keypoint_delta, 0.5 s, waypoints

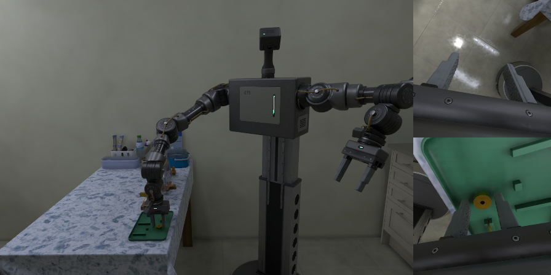R -245 677 1146, 1 99 13, -100 0 6, 38. L 412 324 755, -48 86 -15, -31 0 95, 70. Base. Camera 705, -1 23 97, 100 3 0

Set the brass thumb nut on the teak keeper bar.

R500506501462499502538499497 L500500500 B500500500
